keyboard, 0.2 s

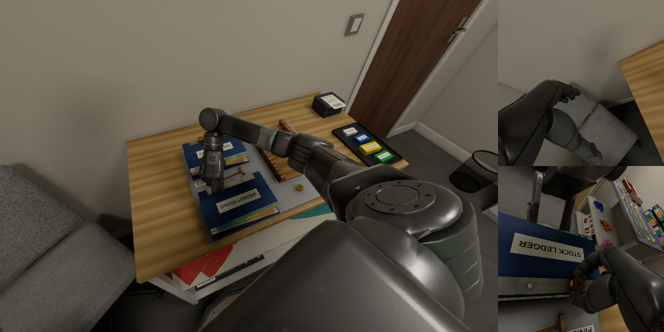R -98 577 397, 0 100 0, -6 0 -100, 26, tips 15 27 124, 24 66 126, 6 69 126, -10 40 65, -21 39 58. L -464 222 234, 0 100 0, 62 0 -79, 96, tips 15 12 123, 21 -106 124, 4 -106 125, -13 -107 122, -28 -104 102. Base. Head -38 50. Camera 662, 0 77 64, 100 0 0

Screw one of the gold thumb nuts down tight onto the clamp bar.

R> a1 f1 e13 x3 thumb 0 -2 0 index 0 2 0 middle 0 -2 0
